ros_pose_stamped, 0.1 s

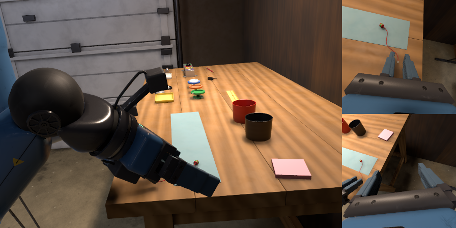R 530 -233 152, 71 30 -64, 39 -92 0, 94. L 482 -18 26, 73 -6 -68, -9 -100 0, 23. Camera 477 -613 377, 9 94 -33, 99 -12 -8
right_pose: {position: {x: 0.5296, y: -0.2326, z: 0.1518}, orientation: {x: -0.888, y: -0.181, z: -0.414, w: 0.083}}
right_gripper: {position: 0.0940}
left_pose: {position: {x: 0.4816, y: -0.0181, z: 0.0264}, orientation: {x: 0.915, y: -0.041, z: 0.400, w: 0.017}}
left_gripper: {position: 0.0234}

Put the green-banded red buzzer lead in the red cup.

right_pose: {position: {x: 0.5295, y: -0.2324, z: 0.1521}, orientation: {x: -0.888, y: -0.181, z: -0.414, w: 0.083}}
left_pose: {position: {x: 0.4837, y: -0.0179, z: 0.0181}, orientation: {x: 0.915, y: -0.039, z: 0.401, w: 0.021}}
left_gripper: {position: 0.0179}
